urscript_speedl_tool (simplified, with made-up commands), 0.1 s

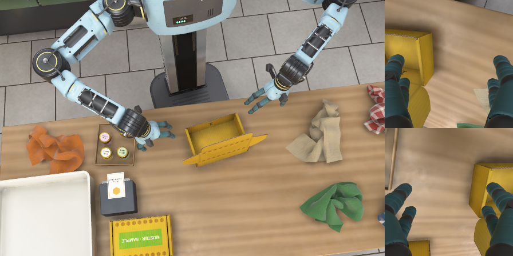R -148 1268 404, 23 97 9, 91 -24 33, 97, tips 19 -56 131, 19 57 132, -19 57 132, -19 -57 132. L 242 1261 533, -25 96 -10, 91 27 32, 112, tips 19 66 131, 19 -66 131, -19 -66 132, -19 66 131. Base. Camera 1411, -2 94 33, 100 2 0

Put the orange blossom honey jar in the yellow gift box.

right: speedl(in_tool([0.163, -0.156, 0.014, 0.29, -0.23, 0.03]), a=5)
right: rq_move(72)
right: set_thumb([0.000, 0.056, -0.009])
right: set_index([0.000, -0.057, -0.006])
right: set_middle([0.000, -0.058, -0.006])
right: set_ring([0.000, 0.057, -0.002])
left: speedl(in_tool([0.000, 0.000, 0.000, 0.00, 0.00, 0.00]), a=5)
left: rq_move(0)
left: set_thumb([0.000, 0.000, 0.000])
left: set_index([0.000, 0.000, 0.000])
left: set_middle([0.000, 0.000, 0.000])
left: set_ring([0.000, 0.000, 0.000])
set_base([0.000, 0.000, 0.00])
